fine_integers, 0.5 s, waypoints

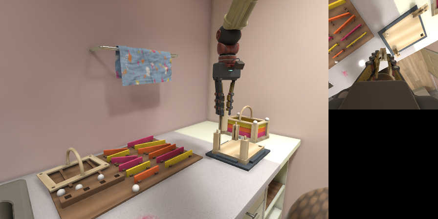R 501 -277 224, 0 1 -100, -42 -91 -1, 23. Base. Camera 115 313 351, 78 -60 -18, -61 -79 -1
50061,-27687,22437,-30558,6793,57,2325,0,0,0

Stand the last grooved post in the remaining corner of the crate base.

45852,-46532,16878,-31456,290,78,1259,5,-2,0
